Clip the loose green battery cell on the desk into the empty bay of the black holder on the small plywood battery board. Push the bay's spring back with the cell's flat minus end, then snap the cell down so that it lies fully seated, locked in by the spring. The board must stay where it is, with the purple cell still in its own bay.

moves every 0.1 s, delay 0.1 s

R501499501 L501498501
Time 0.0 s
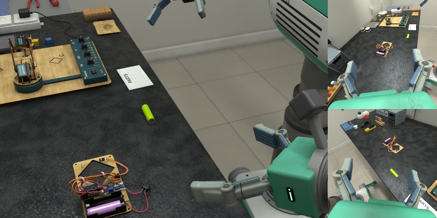C536 R503592467480550416413531539116e522525587 L517587341433538563567497574116e636587309

B505501500
B516504500
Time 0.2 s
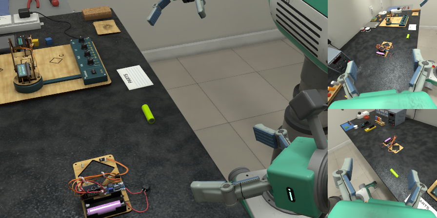C536 R503592467480550416413530539116e522525587 L517587341433538563567496574116e636587309

B526507500
R497500499 B527507499
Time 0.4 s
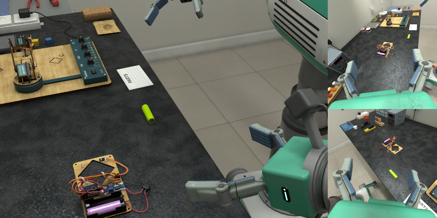C536 R500592465479550416413530539116e519525585 L514586340432538563567497574116e633587308

B517505499
hold
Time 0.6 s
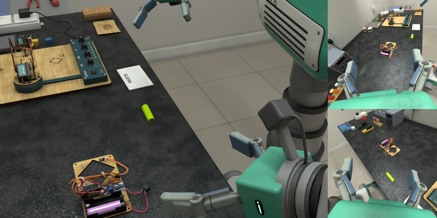C536 R493593462480550416413531539116e514525582 L507587336433538563567496574116e627587305

hold
hold
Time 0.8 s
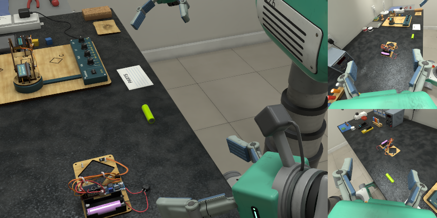C536 R494592462479550416413530539116e513525582 L508587336433538564568496574116e626587304

hold
hold
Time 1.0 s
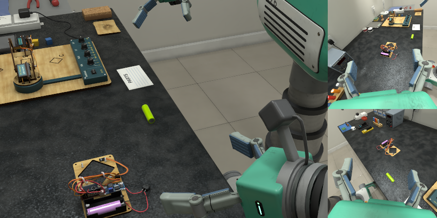C536 R494592462479550416413530539116e513525582 L508587336433538563567496574116e626587304

hold
R501500500501499500500 L501503507495502501500
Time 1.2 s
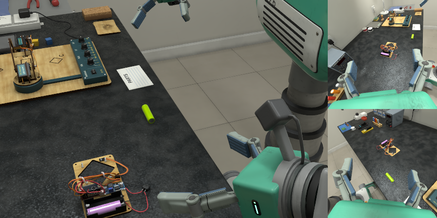C536 R494592462479550416413530539116e513525582 L507587336433538563568496574116e626587304

R499503499502499499500 L499509515490505502494
R497505497503498499500 L497518526482509503500
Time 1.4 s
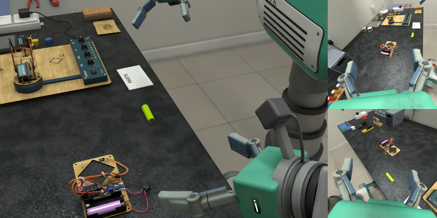C536 R494593462480551416413530539116e513524582 L507588338434540563569500572116e626586304

R497507496504497499495 L497524534476512503488
R496509495506495498500 L497529541471516504500
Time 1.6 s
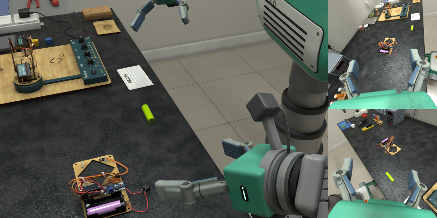C536 R493595461483554417412530538116e512522578 L506594346438550561575515564104e622582303

R496511495507494498492 L499531543469520504494
R494512494509494497500 L500530543469523503500
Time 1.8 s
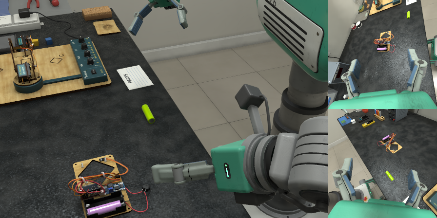C536 R492597459487558420411530536112e511519573 L506601354445562556583530548098e616577301

R493512494510493497492 L502529542470525502495
R492513493511491497500 L503527540471527501500
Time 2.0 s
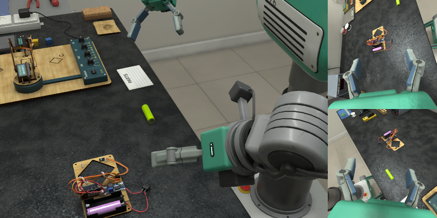C536 R490600458491563423411529534105e511517569 L506606361451570552587538531094e612573301

R492514493512490496496 L505525539473528500494
R491514492512490496500 L506520538475529499500
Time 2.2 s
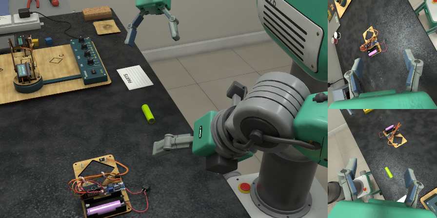C536 R489603456498569427409529530101e511512561 L506612369461580545591542505089e603565301

R490513492512490496495 L506516536476530498495
R490513492512490495500 L505513535478532496500
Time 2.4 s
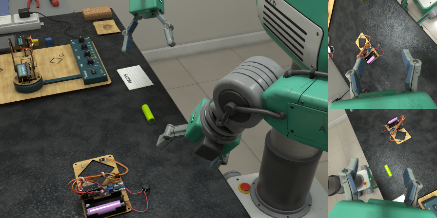C536 R487606454505575434408529526097e511509550 L507616377470588538589540478083e591556303

R489512492512490495496 L504512534480533494494e436469530
R489512491511490496500 L502510535482534493500e436475535
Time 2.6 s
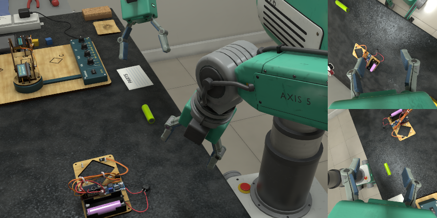C536 R484609452515581443407531521091e510507535 L508620385484595527580528446076e571544311

R488512490510489497497 L501509536484534493494e437480541
R486512488506489500500 L497509539487535496500e442486543
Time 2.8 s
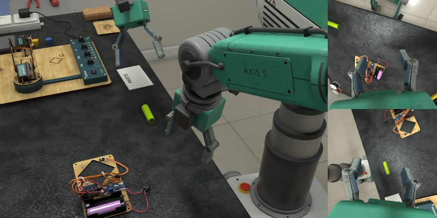C536 R482611450520584449407532517089e509508530 L508622391493598520569519430072e564542315

R483512486500490504496 L494509543490537499494e447492545
R482512484497490507500 L491508546492538500500e450499547
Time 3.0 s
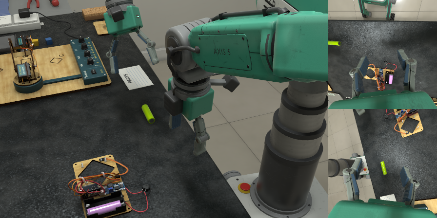C536 R478614447523586454406531511085e507510523 L507624399499599512549511413066e552538324

R481511484497491508496 L488507547492538501494e454503548
R481509484497491508500 L484506547493538500500e457506551
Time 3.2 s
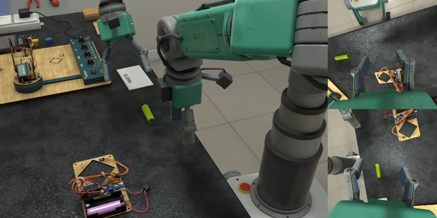C536 R473618443522586454403525501081e502516519 L504627411502600504516504401058e537538339

R480508483497490507497 L482504547494538499494e462508552
R480506483497490507500 L482503547494538498500e466511553
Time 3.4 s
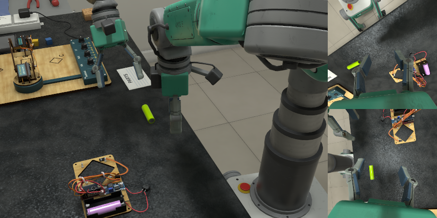C536 R470619440521586453402522496078e501518518 L501628418503600500496500400054e532538345

R480506483497491507497 L482503547494538497494e470514554
R480505483497491507500 L482502547494538496500e474516555
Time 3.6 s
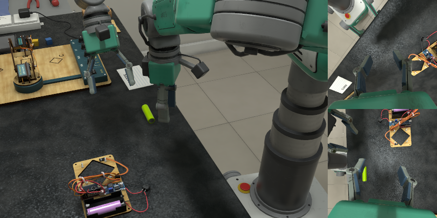C536 R466621436521586453402517488075e499522515 L497629427505600494469496405048e525540356

R480505484498491507497 L481502547495538495494e478519555
R482504485498492507500 L481502547495538494500e482520556
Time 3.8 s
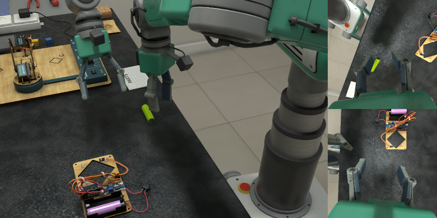C536 R461622433520586453403512481072e497526513 L493629437506599488444494418042e520543367

R485503486498493506500 L482502544495537493495e486521556
R487502488498494505500 L486505538496535493500e490522550
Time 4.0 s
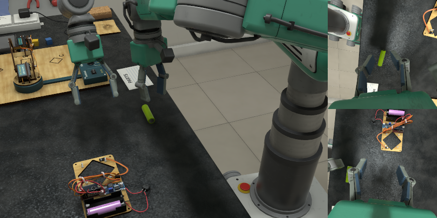C536 R457624430518586453403507476072e495530510 L489630447507598483423495436036e516547379

R489502489498494504497 L489510529496531493500e494523541
R491502491499495504500 L492518518498520496500
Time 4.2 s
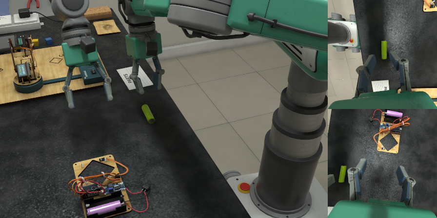C536 R454624427518586453404504471069e494533508 L486632455508597478410498457034e513551390

R493502493499497503500 L495524510499509498500
R495500494500498502500 L499525502
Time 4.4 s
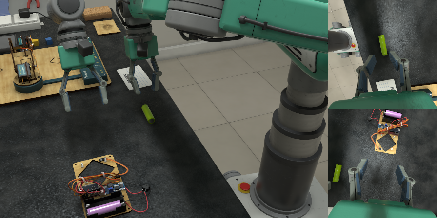C536 R452625426518586453405502468069e493535506 L484636458509597476405501468035e513556397

R497500496500499501500 L501520499
R500499498500499501500 L501510498
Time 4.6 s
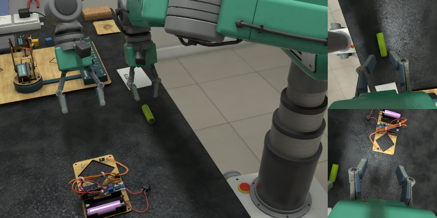C536 R451625425518587453406501466069e493537505 L484642459509596475405501469035e512560400

R501498499 L501502498
hold
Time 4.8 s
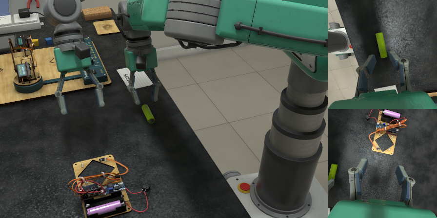C536 R451626424517587453406500466069e493537505 L484643458509596475405501469035e512560400

hold
hold
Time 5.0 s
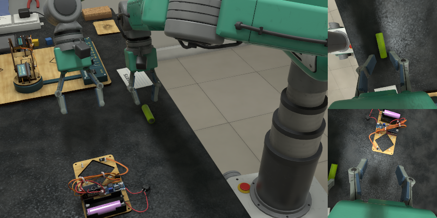C536 R451625424517587453406500466068e493537505 L484643458509597475405500469034e512560399

hold
R502498500 L502498500
R502497500 L502497499
hold
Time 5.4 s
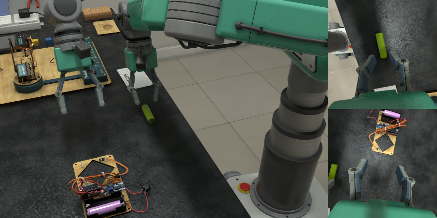C536 R451625424517587453406500466069e493537505 L484643458509597475405500469035e512560399

hold
hold
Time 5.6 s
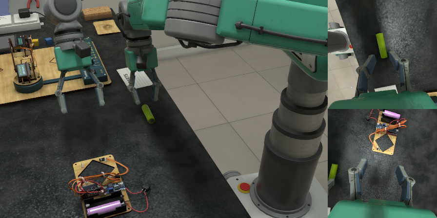C536 R451625424517587453406500466069e493537505 L484643458509597475405500469034e512560399

L501500500
L501502500
L501504500
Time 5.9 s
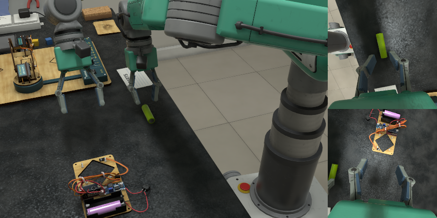C536 R451625424517587453406500466069e493537505 L484643458509597475405500469034e512560399

L500504499501500501500e498509498
L500504499
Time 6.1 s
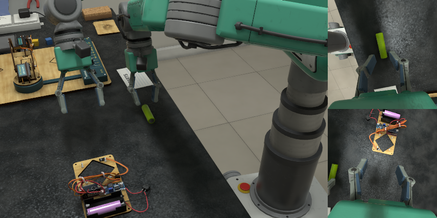C536 R451625424517587453406500466069e493537505 L484644458508597475405500469034e512561399

L500505499
L501505499
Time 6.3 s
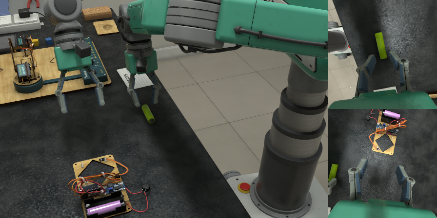C536 R451625424517587453406500466069e493537505 L484645458508597476405500469034e512562399

L501504500
L501504500
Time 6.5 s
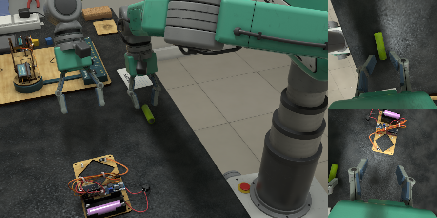C536 R451625424517587453406500466069e493537505 L484647458508597476405500469035e511563399

L501504500
L501505499
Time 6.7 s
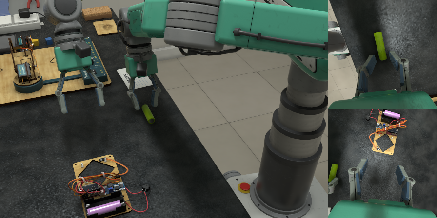C536 R451625424517587453406500466069e493537505 L484648458508597476405500469034e511563399

L501504499
L501504499
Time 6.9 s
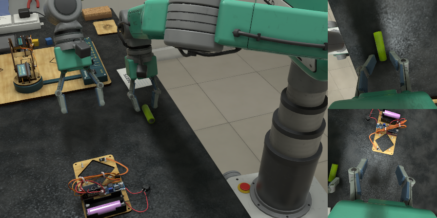C536 R451625424517587453406500466069e493537505 L484649458508597476405500469034e511564399

L501504500
L501505500
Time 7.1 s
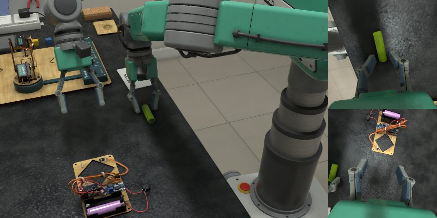C536 R451625424517587453406500466069e493537505 L484650458508597476405500469035e511565400

L501499500
hold
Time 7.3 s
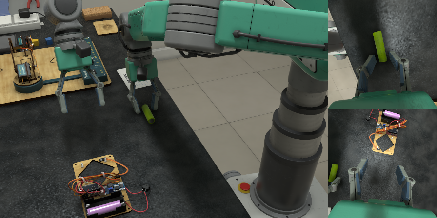C536 R451625424517587453406500466069e493537505 L484650458508597476405500469035e511565400

hold
hold
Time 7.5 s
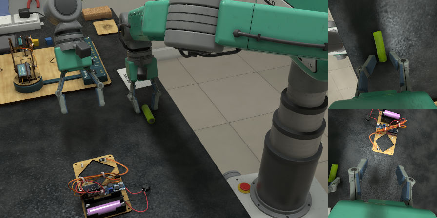C536 R451625424517587453406500466069e493537505 L484650458508597476405500469035e511564400

hold
hold
L501496500
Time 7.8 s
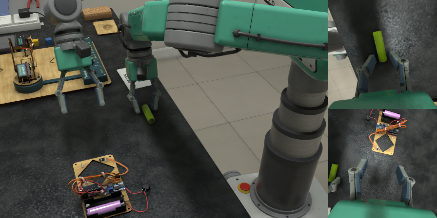C536 R451625424517587453406500466069e493537505 L484650458508597476405500469034e511564400

L501494500500500500490
L501495499500500500466
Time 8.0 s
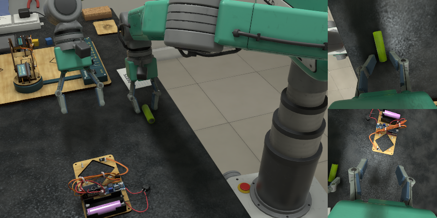C536 R451625424517587453406500466069e493537505 L484650458508597476405500469035e511564400

L501497499
hold
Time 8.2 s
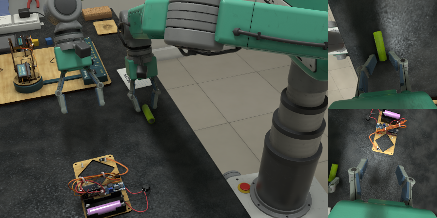C536 R451625424517587453406500466069e493537505 L484649458508597476405500469023e511563400

hold
hold
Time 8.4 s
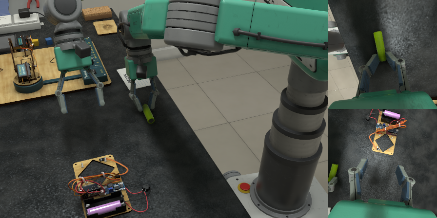C536 R451625424517587453406500466069e493537505 L484649458508597476405500469018e511563400

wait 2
L501491498500501500500
L501481496501503501500
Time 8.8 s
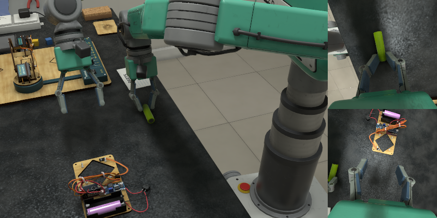C536 R451625424517587453406500466069e493537505 L484648458508597476405500469018e512563400

L499467488502508502500e502480480
L499458480503513502500e504474469
